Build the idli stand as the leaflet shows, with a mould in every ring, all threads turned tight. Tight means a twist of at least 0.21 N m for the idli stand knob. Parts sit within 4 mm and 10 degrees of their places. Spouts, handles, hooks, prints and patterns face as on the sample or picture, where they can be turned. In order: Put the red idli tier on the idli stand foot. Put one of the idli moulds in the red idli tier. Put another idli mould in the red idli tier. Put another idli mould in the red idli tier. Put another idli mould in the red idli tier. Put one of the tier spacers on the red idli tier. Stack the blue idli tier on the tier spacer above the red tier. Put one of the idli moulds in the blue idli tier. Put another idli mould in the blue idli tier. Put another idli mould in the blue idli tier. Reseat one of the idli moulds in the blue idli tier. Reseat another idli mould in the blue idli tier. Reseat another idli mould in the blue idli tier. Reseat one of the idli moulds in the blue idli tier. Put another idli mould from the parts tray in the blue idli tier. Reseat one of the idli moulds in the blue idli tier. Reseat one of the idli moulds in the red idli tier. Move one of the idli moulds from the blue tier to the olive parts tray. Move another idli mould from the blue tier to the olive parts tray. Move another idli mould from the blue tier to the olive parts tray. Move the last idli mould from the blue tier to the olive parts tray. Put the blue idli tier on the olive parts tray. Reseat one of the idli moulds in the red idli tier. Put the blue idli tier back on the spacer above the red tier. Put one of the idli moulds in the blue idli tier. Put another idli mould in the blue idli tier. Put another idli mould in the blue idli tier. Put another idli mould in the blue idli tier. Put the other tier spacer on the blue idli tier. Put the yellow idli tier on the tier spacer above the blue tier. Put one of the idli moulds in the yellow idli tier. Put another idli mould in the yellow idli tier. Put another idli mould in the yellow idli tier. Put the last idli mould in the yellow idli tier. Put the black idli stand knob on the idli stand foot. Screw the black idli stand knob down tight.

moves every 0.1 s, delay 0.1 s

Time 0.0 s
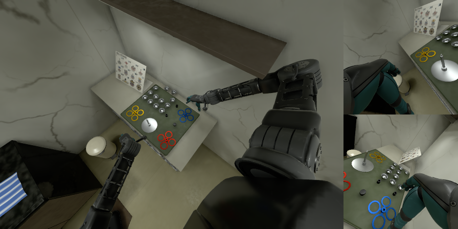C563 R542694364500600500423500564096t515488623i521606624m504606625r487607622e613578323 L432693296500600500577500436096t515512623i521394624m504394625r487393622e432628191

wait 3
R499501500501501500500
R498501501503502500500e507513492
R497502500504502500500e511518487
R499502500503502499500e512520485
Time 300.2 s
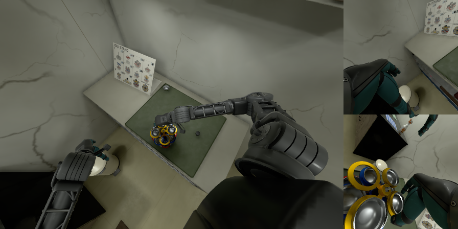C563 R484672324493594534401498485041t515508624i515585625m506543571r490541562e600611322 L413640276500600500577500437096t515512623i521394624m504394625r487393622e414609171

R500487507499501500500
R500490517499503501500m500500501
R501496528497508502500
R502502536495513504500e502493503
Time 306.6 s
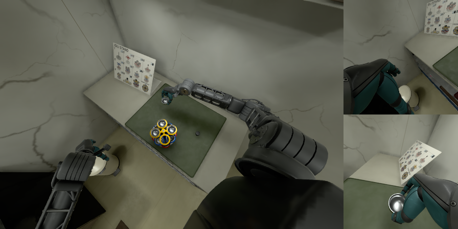C563 R489669365474594479433498574033t515513625i514577625m506545563r490543556e599619316 L413641276500600501577500437096t515512623i521394624m504394625r487393622e414609171

R499489456500480500500
R499489456499480500500
R499488456499480500500
R499488455499479500500
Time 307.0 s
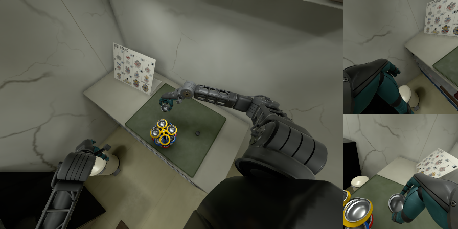C563 R489665347481594472415498552033t515513625i514577625m506545563r490543556e604613318 L413641276500600500577500437096t515512623i521394624m504394625r487393622e414610171

R499488454500479500500
R499488453500479500500
R499487451499480500500
R498487449499480500500
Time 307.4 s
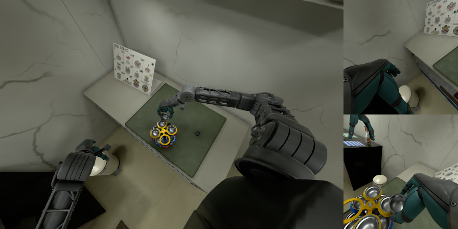C563 R489660328490594468403498526033t515513625i514577625m506545563r490543556e606610319 L413641276500600500577500437096t515512623i521394624m504394625r487393622e414610171

R499491450499481500500
R499496452500483500500t500517497
R499504460500486500500
R499511468499489500500
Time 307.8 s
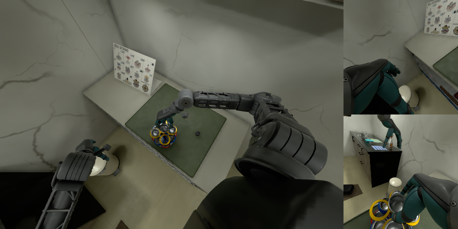C563 R489656308499594466400498500033t515513625i514577625m506545563r490543556e604610320 L413641276500600500577500437096t515512623i521394624m504394625r487393622e414610171

R499519479499491500500
R500523487500492500500
R500517494
R500507498
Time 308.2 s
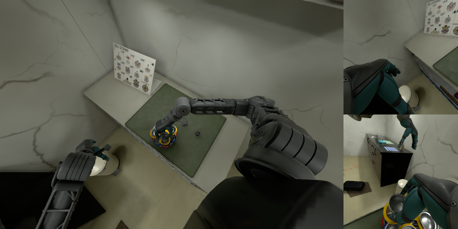C563 R489663299503594466401498486033t515513624i514578625m506545563r490543556e601615318 L413641276500600500577500437096t515512623i521394624m504394625r487393622e414610171

hold
hold
R500500500
R500504500
R501512499
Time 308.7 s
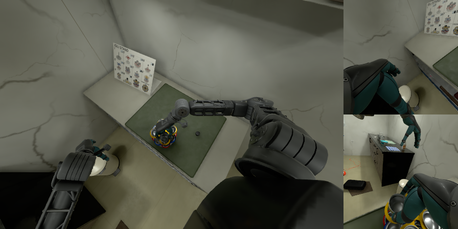C563 R489665298504594466401498485033t515513624i514578625m506545563r490543556e601616318 L413641276500600500577500437096t515512623i521394624m504394625r487393622e414610171

R501518498
R501518498
R500512500t500509499i501492499
R499506501t500501500i500499500
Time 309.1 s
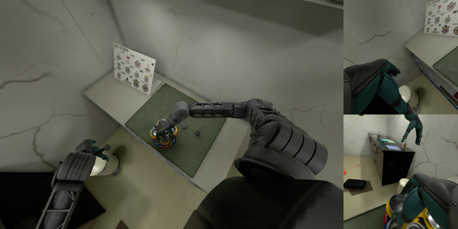C563 R490670298504594466401498485033t515513624i514578625m506545563r490543556e601618316 L413641276500600500577500437096t515512623i521394624m504394625r487393622e414610171

Rt500498500i500502500
Rt500496500i500504500
Rt500495500i500506500m500499503r500499502
Rm500500506r500499505
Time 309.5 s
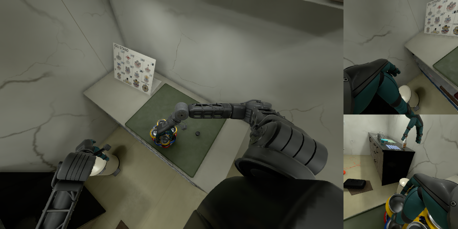C563 R489672298504594466401498485037t515511624i514580625m506545563r490543556e600618316 L413641276500600500577500437096t515512623i521394624m504394625r487393622e414610171

Rm500498507r501498506
Rt500499500i501501500m500500506r500498506
Rt500496500i501506500m500500505r500499505
R500500500500499500500t500494500i501508500
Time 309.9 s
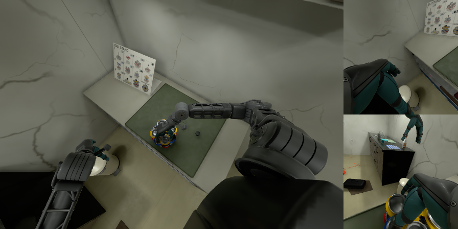C563 R489672298504594466401498485042t515507624i514585625m506543570r490540562e600618316 L413641276500600500577500437096t515512623i521394624m504394625r487393622e414610171

R500500500500498500500m500500502
R500499499500497500500i500503500m500500501r500500501
R501500498500497500500m500500501
R500502499500497500500
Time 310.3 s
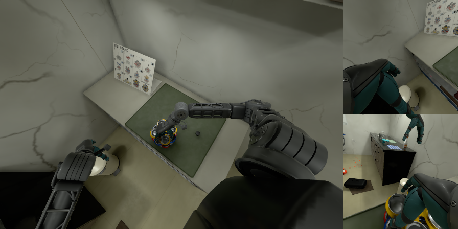C563 R489672298504594466402498482052t515501624i515593625m506543574r490540566e600618316 L413641276500600500577500437096t515512623i521394624m504394625r487393622e414610171

R500505500500497500500
R500507500
R500507500
R501505500
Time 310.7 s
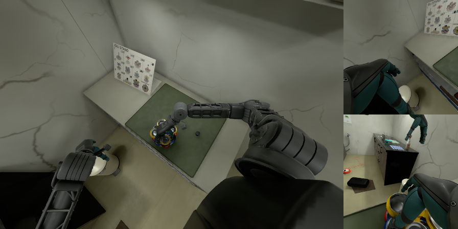C563 R490673297506594467402498479052t515501624i515593625m506544574r490540566e599619316 L413641276500600500577500437096t515512623i521394624m504394625r487393622e414610171

R502502501
R504500501
R504500501
R504500501
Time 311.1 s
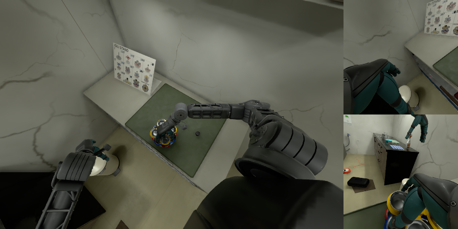C563 R490675298506594466402498479052t515501624i515593625m506544574r490540566e599619316 L413641276500600500577500437096t515512623i521394624m504394625r487393622e414610171

R504500501
hold
hold
hold
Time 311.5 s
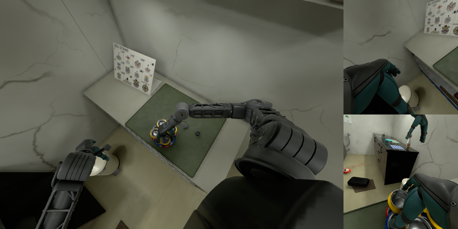C563 R492675298506594467402498479052t515501624i515593625m506544574r490540566e601618316 L413641276500600500577500437096t515512623i521394624m504394625r487393622e414610171

R497500499
R495498499
R495494499
R498488499
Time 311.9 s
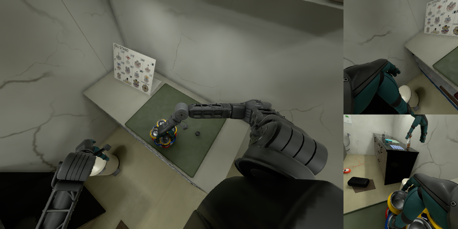C563 R491674298506594466402498479052t515501624i515593625m506544574r490540566e600618316 L413641276500600500577500437096t515512623i521394624m504394625r487393622e414610171

R500480500
R500473500
R500465500
R500462500
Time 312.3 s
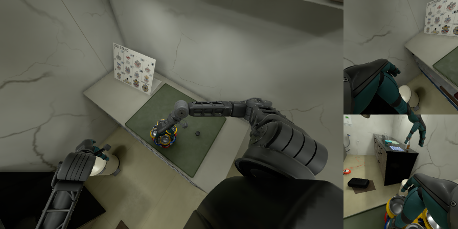C563 R490667297506594467402498479052t515501624i515593625m506544574r490540566e600616318 L413641276500600500577500437096t515512623i521394624m504394625r487393622e414610171

R500471500
R500485500
R500495500499500500500
hold
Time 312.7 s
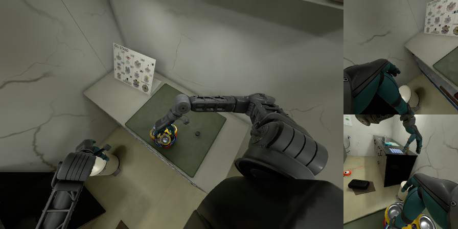C563 R490656298506594467402498479052t515501624i515593625m506544574r490540566e600612321 L413641276500600501577500437096t515512623i521394624m504394625r487393622e414610171

hold
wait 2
Rm500500501
Rt500497500i502504500m500501511
Rt500492500i505508500m499514535
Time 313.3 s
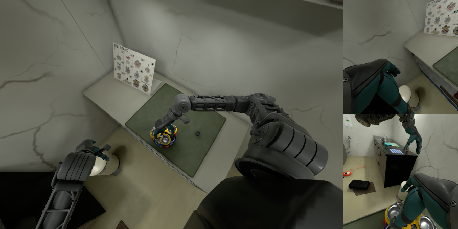C563 R490656298506594466402498479052t515501624i515593625m506543575r490540566e601612321 L413641276500600500577500437096t515512623i521394624m504394625r487393622e414610171

Rt500489499i506508500m499537546
Rt500490499i506509499m501557537
Ri504505499m501544516
Rm501526502
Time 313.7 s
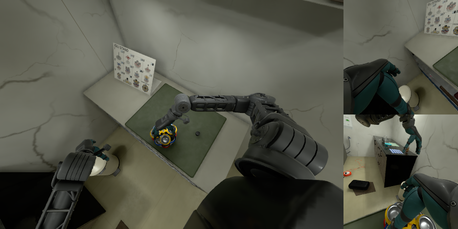C563 R490656298506594466402498479093t515489623i522604625m506588626r490540566e600612321 L413641276500600500577500437096t515512623i521394624m504394625r487393622e414610171

Rm500512499
hold
hold
hold
hold
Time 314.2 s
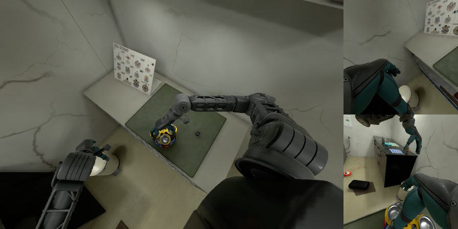C563 R490656298506594466402498479096t515488623i524606624m506607625r490540566e600612321 L413641276500600500577500437096t515512623i521394624m504394625r487393622e414610171

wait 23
R501501500t500502501i500498501m500499500
R509505502t500517501i500485501m500488500
R519510506501499500500i500489501
R532516510503499501500t500513500i500489500m500488500
R540520511505498501500t500511500i500490500m500488500e533464499
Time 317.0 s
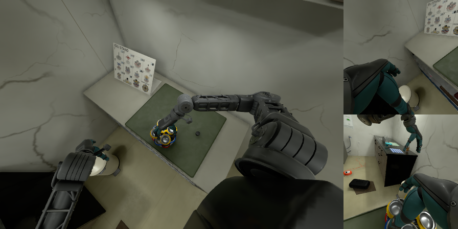C563 R495658299506594467402498478076t515503624i524593626m506596625r490540566e604610321 L413641276500600500577500437096t515512623i521394624m504394625r487393622e414610171

R543522512507498501500t500515500i500489500m500488500e531456501
R542521512508497501500i500490500m500488500e521439512
R537518511507497502500t500504500i500490500m500488500e502422526
R531516508506497502500t500502500i500496500m500495500e479415535
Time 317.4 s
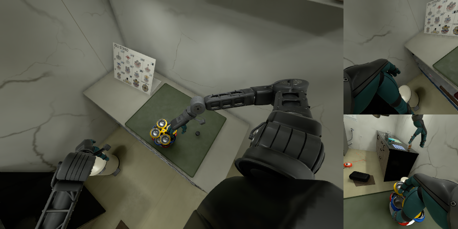C563 R512666304504597476403498475049t515517624i524581626m506581625r490540566e615591322 L413640276500600500577500437096t515512623i521394624m504394625r487393622e414609171

R527515507505498501500t500497500e470428529
R527514508506498501500t500505499i500498499m500499499
R532516511507498501500t500501500m500499500
R537519511508497501500t500507499i500495499m500496499r500500499
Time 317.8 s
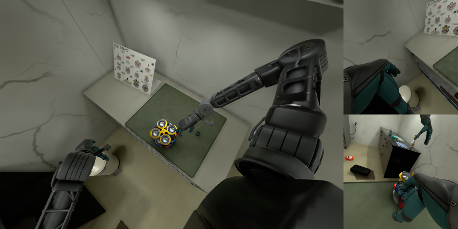C563 R523672307503599484404498472043t515518624i523576625m506577625r490540566e607563333 L413640276500600501577500437096t515512623i521394624m504394625r487393622e414609171

R539521511507497501500t500500501i500499500m500498500r501500500
R538522510507497501500t500504500i500498500
R535522509506497501500t500497501i500501501r500500501
R531523507506497501500t500498500
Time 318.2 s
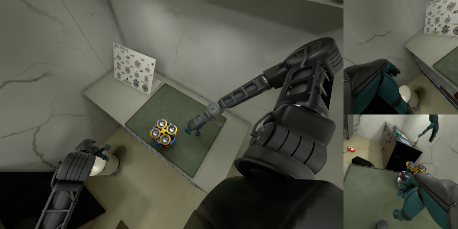C563 R538681312501600494405499468038t515521624i523574625m506574625r491540566e611561330 L413640276500600501577500437096t515512623i521394624m504394625r487393622e414609171

R525522506504498501500
R518522504503498500500
R511518502502499500500
R505510500502499500500
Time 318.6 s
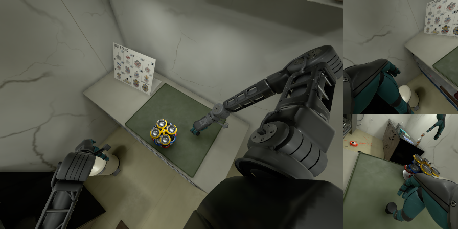C563 R546689315500600499406500466041t515519624i524575626m506574625r490540566e615565327 L413640276500600501577500437096t515512623i521394624m504394625r487393622e414609171

R502503500
hold
hold
R499506497
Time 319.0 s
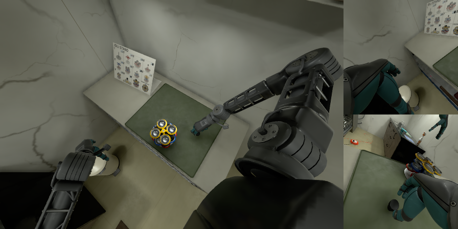C563 R547691315500600500406500465041t515519624i524575626m506574625r490540566e615566327 L413640276500600500577500437096t515512623i521394624m504394625r487393622e414609171

R499512496
R499515497
R500514500t500505500i500494500m500496501
R500511500
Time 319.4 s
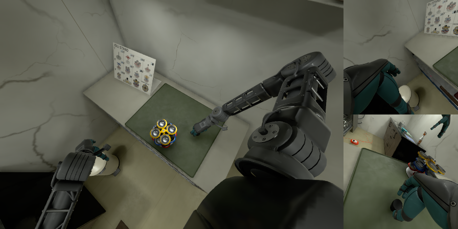C563 R547695314500600500406500465040t515519624i524574626m506574625r490540566e614570328 L413640276500600500577500437096t515512623i521394624m504394625r487393622e414609171

R500507500t500505500i500494500m500496500
Rt500504500i500494500m500494500
Rt500504500i500494500
Rt500504500i500493500m501495500
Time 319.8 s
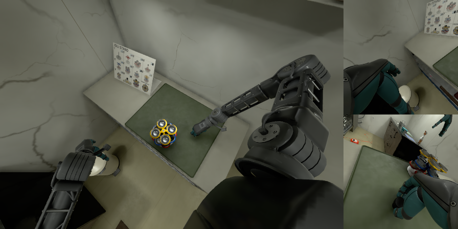C563 R547698314500600500406500465028t515525625i524567626m506568626r490540566e614573328 L413640276500600500577500437096t515512623i521394624m504394625r487393622e414609171

Rt500499500i500499500m501494500
Rt501505499i500496499m500498499r500500499
Rt501513497i499494498m499496498r500500497
R500495500t502519495i499492497m499495497
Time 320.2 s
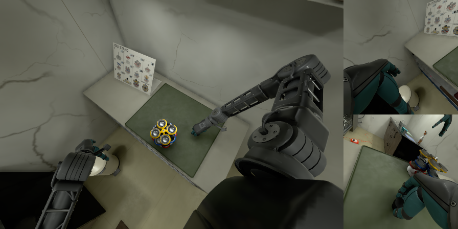C563 R547698314500600500406500465026t515524625i524564626m506565626r490540566e614572328 L413640276500600500577500437096t515512623i521394624m504394625r487393622e414609171

R500487500t501515497i499493498m500495498r500500497
R499478500500499500500t501513497r500500497
R498472500500498500500r500500497
R496468500500497500500r500500497
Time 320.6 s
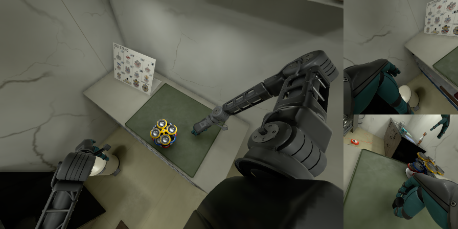C563 R547692314500600500406500465024t515526624i524564626m506565625r490540562e615569327 L413640276500600500577500437096t515512623i521394624m504394625r487393622e414609171

R494467500500496500500
R491468500499496500500r500501497e502477496
R488470499499496500500e500480497
R485473499500496500500e497484499
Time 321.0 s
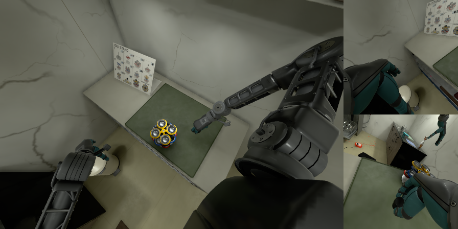C563 R544679314500600500408500460024t515526624i524564626m506565625r490541558e615558326 L413640276500600501577500437096t515512623i521394624m504394625r487393622e414609171

R483476498500495500500r500501498e494486502
R479478499500495501500e492489504
R477480499500495501500e492493505
R475484499500495500500
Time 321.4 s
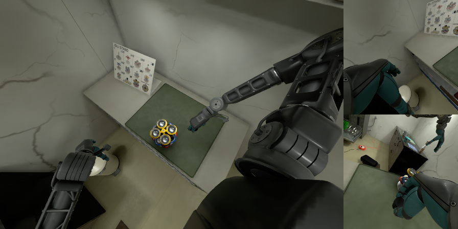C563 R537669313500600500411500454024t515526624i524564626m506565625r490542556e613552327 L413640276500600500577500437096t515512623i521394624m504394625r487393622e414609171

R472487498499495500500r500501500
R467489497499495500500
R463491497499494501500
R457491496500493500500
